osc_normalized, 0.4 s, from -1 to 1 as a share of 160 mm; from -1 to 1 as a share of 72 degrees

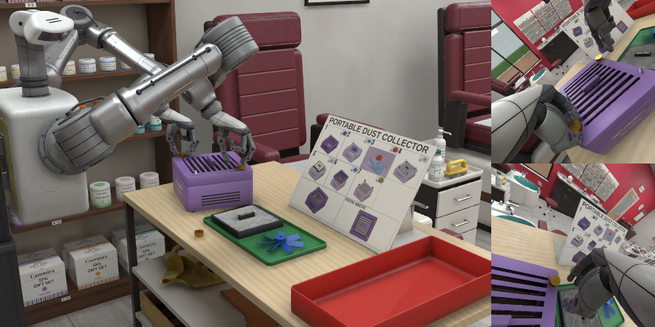R 585 -46 161, -1 -1 -100, 79 -62 0, 30, tips 15 27 134, 26 74 135, 7 74 135, -11 43 72. L 528 183 132, 0 0 -100, -93 37 0, 19, tips 15 -32 134, 26 -67 135, 7 -67 134, -11 -43 69. Base. Camera -277 -1427 669, 52 80 -31, 84 -55 -1

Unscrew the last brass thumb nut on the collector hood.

[0.164, 0.088, 0.070, 0.003, -0.002, 0.040, 0.42, 0.000, 0.000, 0.000, 0.000, 0.000, 0.000, 0.000, 0.000, 0.000, 0.000, 0.000, 0.000, 0.000, 0.000, 0.000, 0.000, 0.000, 0.000, 0.94, 0.002, -0.035, -0.013, 0.003, 0.022, -0.003, -0.002, 0.022, -0.011, 0.000, -0.001, -0.025, 0.000, 0.000, 0.000]
